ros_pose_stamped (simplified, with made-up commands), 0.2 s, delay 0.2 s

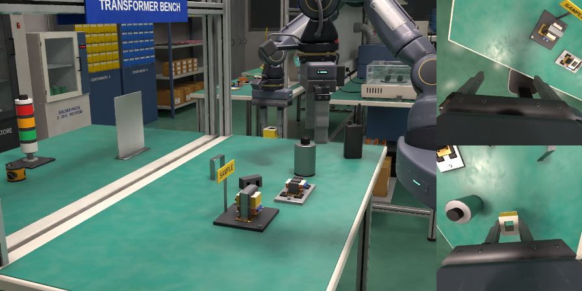R 481 -299 114, 0 0 -100, 89 -46 0, 37. L 438 264 238, 0 0 -100, 0 -100 0, 110. Base. Camera 569 1132 429, 5 -97 -24, -100 -4 -2
right_pose: {position: {x: 0.4806, y: -0.2986, z: 0.1138}, orientation: {x: -0.855, y: -0.519, z: 0.001, w: 0.001}}
right_gripper: {position: 0.0365}
left_pose: {position: {x: 0.4378, y: 0.2638, z: 0.2379}, orientation: {x: -1.000, y: 0.000, z: 0.001, w: 0.000}}
left_gripper: {position: 0.1100}
base: {forward: 0.0000, left: 0.0000, turn_left: 0.000}

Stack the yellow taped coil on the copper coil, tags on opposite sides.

right_pose: {position: {x: 0.4847, y: -0.2545, z: 0.1197}, orientation: {x: -0.766, y: -0.643, z: 0.002, w: 0.002}}
right_gripper: {position: 0.0304}
left_pose: {position: {x: 0.4377, y: 0.2639, z: 0.2378}, orientation: {x: -1.000, y: 0.000, z: 0.000, w: 0.000}}
base: {forward: -0.0001, left: -0.0001, turn_left: 0.000}
